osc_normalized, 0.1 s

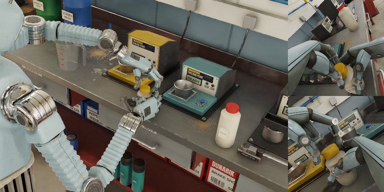R 596 -190 52, 38 87 -30, 92 -39 2, 55, tips 16 55 128, 25 126 127, 7 128 127, -11 130 123, -27 125 106. L 603 -198 105, 0 1 -100, -48 88 1, 54, tips 16 -54 128, 25 -124 127, 6 -125 127, -9 -62 69, -21 -62 59. Camera -483 -907 950, 69 45 -57, 58 -81 6

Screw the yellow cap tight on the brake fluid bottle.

[0.000, 0.000, 0.000, 0.000, 0.000, 0.000, 0.26, 0.000, 0.000, 0.000, 0.000, 0.000, 0.000, 0.000, 0.000, 0.000, 0.000, 0.000, 0.000, 0.000, 0.000, 0.000, 0.000, 0.000, 0.000, -0.004, -0.004, 0.162, 0.04, 0.000, -0.017, 0.000, 0.000, 0.017, 0.005, 0.003, 0.018, 0.005, 0.000, -0.003, 0.006, -0.001, 0.001, 0.006]
